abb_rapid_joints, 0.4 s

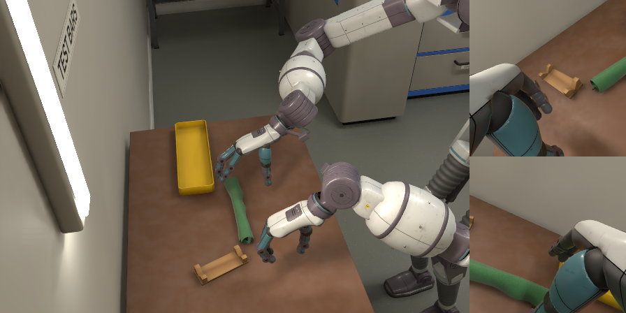R joints 66 40 -67 110 12 -72 82, 746 -88 906, 26 14 -96, 95 -20 23, 118, tips 29 -7 154, 30 130 153, 6 132 155. L joints 48 33 -29 105 30 -79 24, 742 202 911, 0 0 -100, -99 16 0, 56, tips 21 -20 154, 30 -96 154, 6 -96 155. Torso joints 512. Base. Camera 1069 928 1897, -21 -73 -65, -95 31 -4
T_ROB_R: MoveAbsJ [66.4,39.9,-66.9,110.1,12.0,-72.3,82.1], vmax, fine, tool0;
T_ROB_R: g_MoveTo 117.8;
T_ROB_R: Set_thumb [28.9,-7.5,154.1];
T_ROB_R: Set_index [29.7,130.0,153.4];
T_ROB_R: Set_middle [5.8,131.6,154.6];
T_ROB_L: MoveAbsJ [48.4,33.5,-28.7,105.3,30.2,-79.4,24.1], vmax, fine, tool0;
T_ROB_L: g_MoveTo 56.1;
T_ROB_L: Set_thumb [21.2,-19.8,153.7];
T_ROB_L: Set_index [30.0,-96.2,154.5];
T_ROB_L: Set_middle [5.8,-96.3,154.6];
Set_torso [511.9];
Set_base [0.0,0.0,0.0];

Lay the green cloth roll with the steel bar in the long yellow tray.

T_ROB_R: MoveAbsJ [67.3,40.3,-66.7,109.4,14.9,-73.1,80.1], vmax, fine, tool0;
T_ROB_R: g_MoveTo 102.7;
T_ROB_R: Set_thumb [21.8,-1.9,153.4];
T_ROB_R: Set_index [29.7,121.4,154.7];
T_ROB_R: Set_middle [5.8,121.7,154.5];
T_ROB_L: MoveAbsJ [49.5,31.9,-29.8,104.1,29.0,-79.8,24.5], vmax, fine, tool0;
T_ROB_L: g_MoveTo 46.5;
T_ROB_L: Set_thumb [21.2,-28.5,152.7];
T_ROB_L: Set_index [30.0,-92.8,154.5];
T_ROB_L: Set_middle [5.8,-93.9,154.6];
Set_base [0.0,-0.1,0.0];
